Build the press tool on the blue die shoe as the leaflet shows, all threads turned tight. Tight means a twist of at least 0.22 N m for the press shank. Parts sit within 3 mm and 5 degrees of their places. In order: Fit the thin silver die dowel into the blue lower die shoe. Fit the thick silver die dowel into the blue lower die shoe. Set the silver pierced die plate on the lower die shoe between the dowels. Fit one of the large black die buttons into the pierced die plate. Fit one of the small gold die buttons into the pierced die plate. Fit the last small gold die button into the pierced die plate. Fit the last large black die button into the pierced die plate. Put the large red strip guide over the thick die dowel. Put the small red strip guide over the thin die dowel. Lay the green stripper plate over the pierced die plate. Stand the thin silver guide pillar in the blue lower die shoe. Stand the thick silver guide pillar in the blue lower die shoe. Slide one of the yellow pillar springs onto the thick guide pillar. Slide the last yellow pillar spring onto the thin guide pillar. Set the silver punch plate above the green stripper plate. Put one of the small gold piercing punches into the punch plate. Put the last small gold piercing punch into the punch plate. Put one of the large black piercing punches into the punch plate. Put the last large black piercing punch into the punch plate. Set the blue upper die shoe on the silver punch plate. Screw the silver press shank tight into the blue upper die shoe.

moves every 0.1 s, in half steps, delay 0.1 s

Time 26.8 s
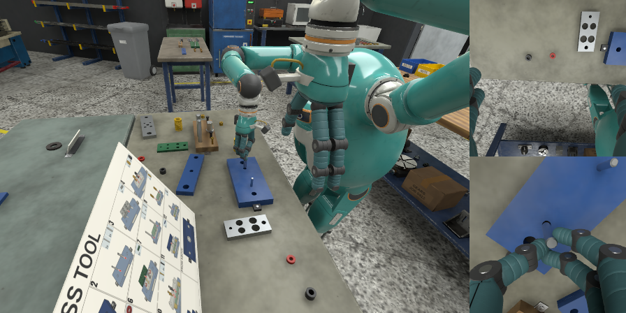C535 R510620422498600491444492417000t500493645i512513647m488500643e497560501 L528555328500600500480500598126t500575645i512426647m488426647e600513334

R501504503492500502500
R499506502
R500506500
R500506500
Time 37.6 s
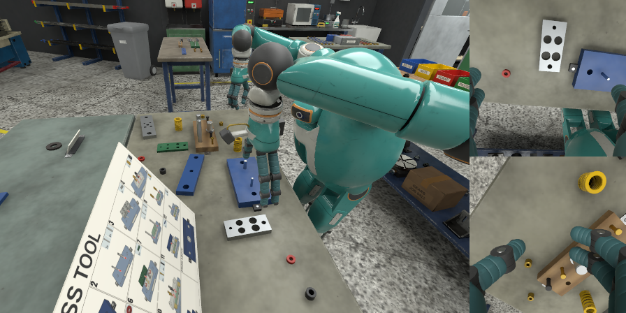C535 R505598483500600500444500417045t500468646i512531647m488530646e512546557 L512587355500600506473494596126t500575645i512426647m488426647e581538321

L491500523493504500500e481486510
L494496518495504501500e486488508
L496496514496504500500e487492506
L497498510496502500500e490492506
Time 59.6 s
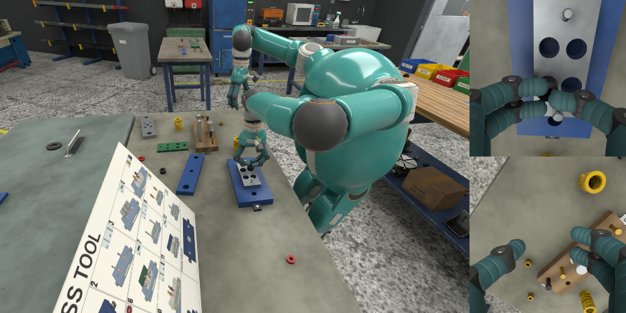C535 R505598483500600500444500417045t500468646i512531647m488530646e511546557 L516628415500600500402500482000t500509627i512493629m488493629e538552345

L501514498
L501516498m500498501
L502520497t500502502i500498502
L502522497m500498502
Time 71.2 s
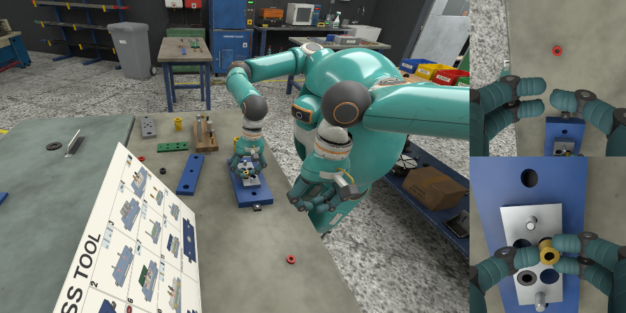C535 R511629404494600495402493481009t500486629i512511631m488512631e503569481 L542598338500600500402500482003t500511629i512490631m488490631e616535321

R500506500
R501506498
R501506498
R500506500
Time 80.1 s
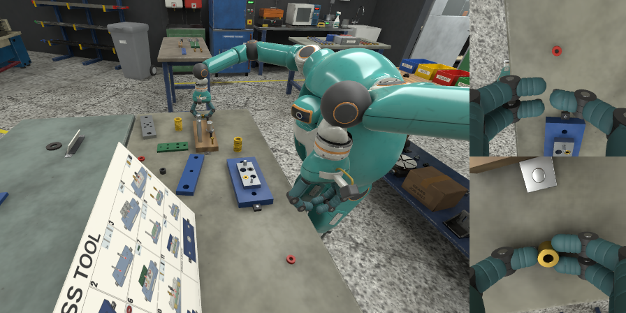C535 R460640533500600500400500498011t500484628i512511630m488512630e522565571 L542598338500600500402500482003t500511629i512490631m488490631e616535321

R503478495t500504498m500495498
R507458483t500504499i500496498
R517442459500502500500
R528436435
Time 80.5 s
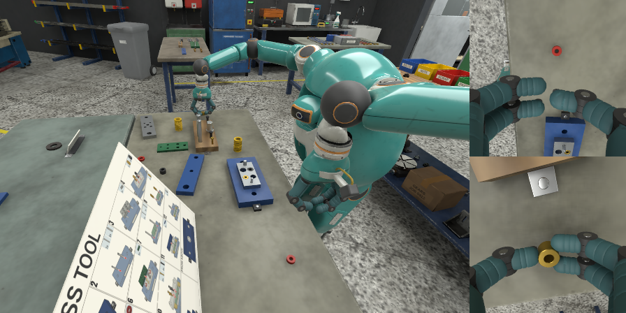C535 R462632529500600500400500499010t500484629i512511630m488512631e522562572 L542598338500600500402500482003t500511629i512490631m488490631e616535321

R533436422498502499500
R535442416498502499500e483478481
R539456409500502500500
R541468406500504500500
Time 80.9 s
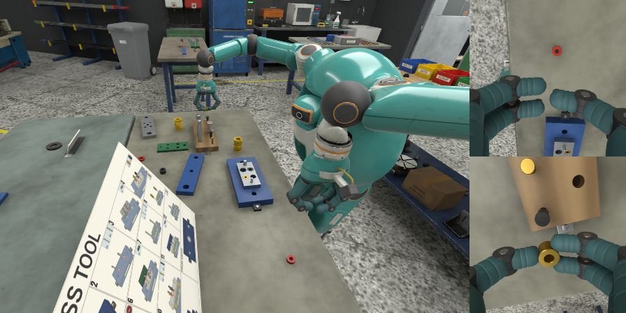C535 R470619511499600500400499500010t500484629i512511630m488512631e518558568 L542597338500600500402500482003t500511629i512490631m488490631e616535321

R543480402
R543480402
R544484400500502500500
R542488399500504500500
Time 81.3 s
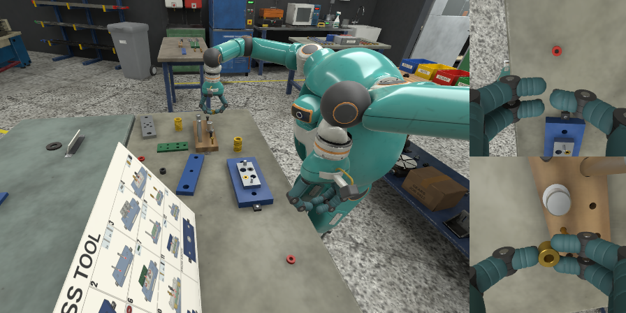C535 R479615490499600500400499502010t500484629i512511630m488512631e510559558 L542598338500600500402500482003t500511629i512490631m488490631e615535321

R542496399498504499500e458504432
R543502402
R543506402498502499500
R544506400
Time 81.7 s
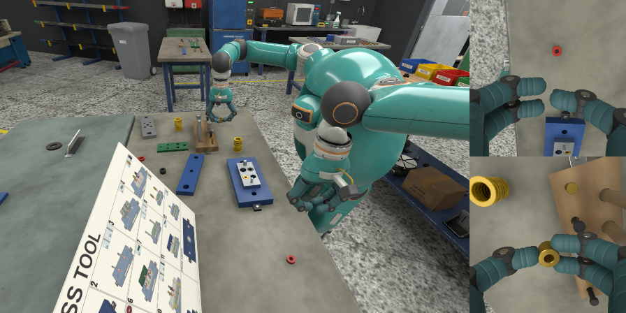C535 R489615468500600500400500504010t500484629i512511630m488512631e502561542 L542598338500600500402500482003t500511629i512490631m488490631e615535321

R544506400500504500500
R544504400
R544504400500502500500
R542506399498502499500
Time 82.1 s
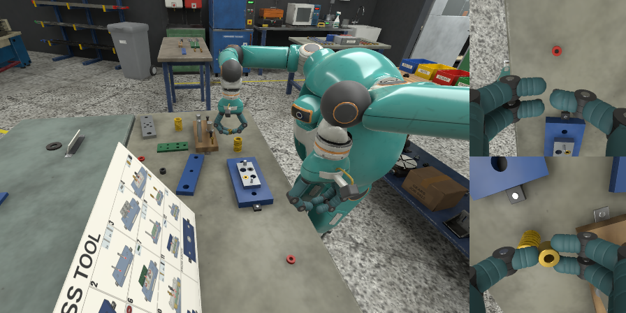C535 R499617446500600500400500506010t500484629i512511630m488512631e497564520 L542598338500600500402500482003t500511629i512490631m488490631e615535321

R542506399498504499500e498500400
R544506400e503496398
R544510400499502502500
R544518403499502502500
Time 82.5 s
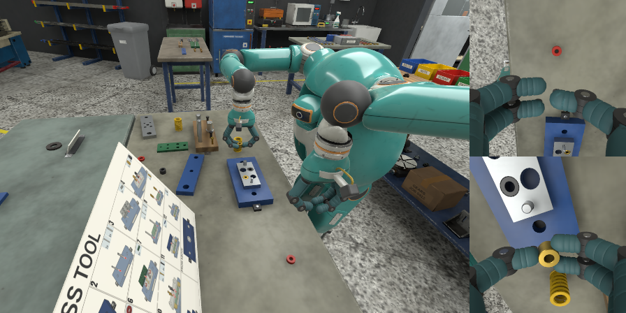C535 R508619424500600500400500509010t500484629i512511630m488512631e498564498 L542598338501600500402501482003t500511629i512490631m488490631e615535321

R539526409
R536536417498502499500i500496499m500494497
R528538440
R516532465499502502500
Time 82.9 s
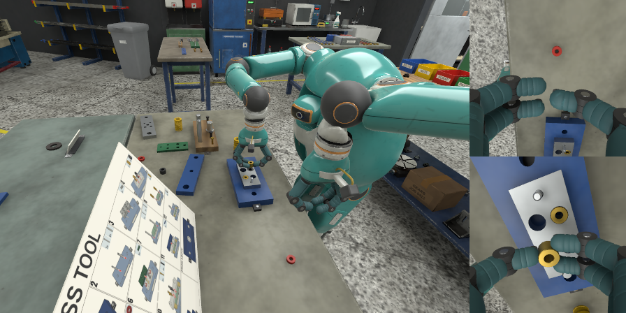C535 R516625407501600500400501510010t500484629i512511631m488512631e503568480 L542598338500600500402500482003t500511629i512490631m488490631e615535321

R505518487
hold
R500500500
hold
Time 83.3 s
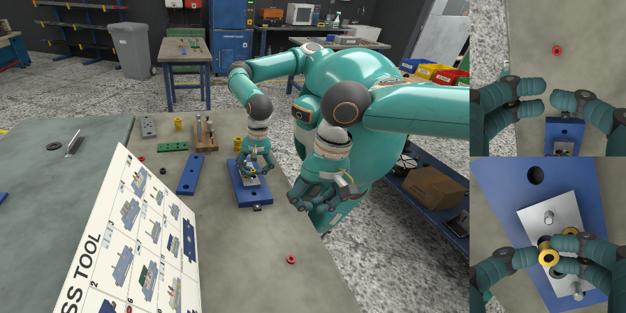C535 R517628405500600500401500511010t500484629i512510631m488512631e504569478 L542598338500600500402500482003t500511629i512490631m488490631e615535321

hold
R500500500499500502500
R501504498500500504500
R501506498500500507500
R504506498501500510500
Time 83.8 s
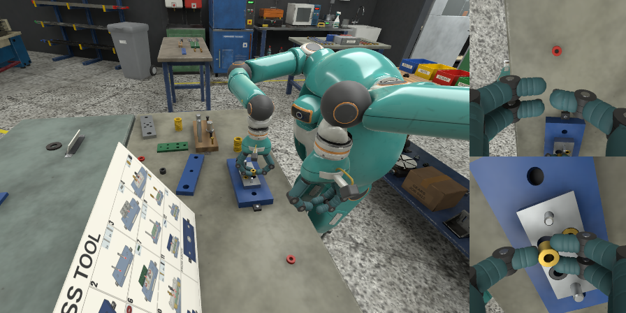C535 R517628405497600500401498511010t500484629i512510631m488512631e504569478 L542598338500600500402500482003t500511629i512490631m488490631e615535321

R503506499
R500506500500500504500
R499506502
R500506500500500500500
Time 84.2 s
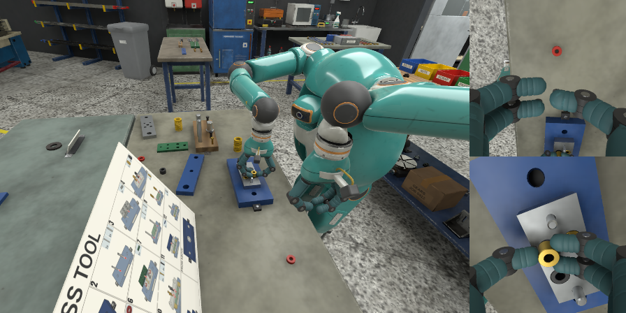C535 R517630404493600500401493511010t500484629i512510631m488512631e505569477 L542598338500600500402500482003t500511629i512490631m488490631e615535321

R500506500
R500506500
R500504500
R500504500
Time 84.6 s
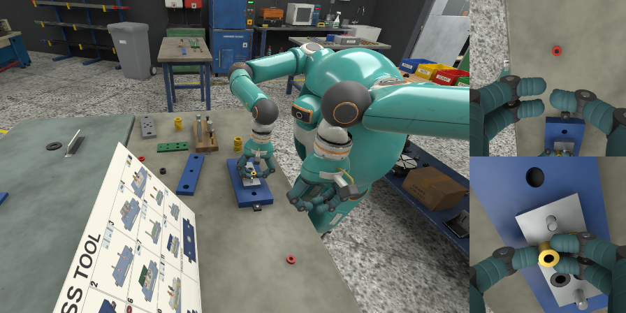C535 R517631405493600500401493511010t500484629i512510631m488512631e505570477 L542598338500600500402500482003t500511629i512490631m488490631e616535321

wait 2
R500502500t500502500i500498499m500497498
R500498500t500500501i500499500m500499500
R500492500t500498500i500502500m500502500
R500484500t500497500i500503500m500503500
R500478500
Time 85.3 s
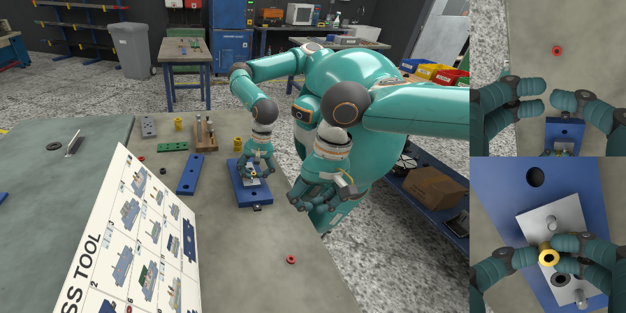C535 R517630405493600500401493510013t500483630i512511631m488513631e504569477 L542598338500600500402500482003t500511629i512490631m488490631e615535321

R500480500t500506500i500498499m500496499
R500488500501500498500m500495500
R499496502500500496500t500506500
R499500502500500493500t500503499i500497499m500498499
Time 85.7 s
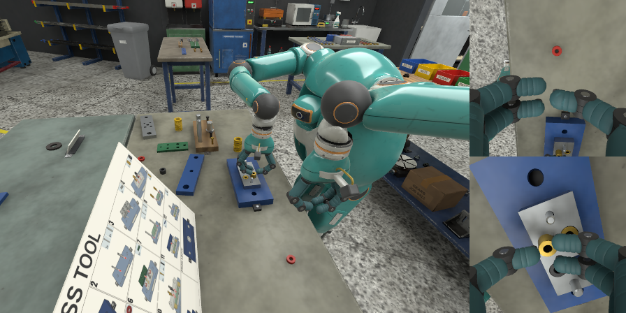C535 R517626405494600500401494510007t500487629i512511631m488511631e504568478 L542598338500600500402500482003t500511629i512490631m488490631e616535321

R497502501500500493500t500508495i500492496m500493496
R497502501500500493500t500501499i500499499m500498499
R499504502t500504498i500496498m500495498
R502506501499500497500t500497503i500504502m500503502
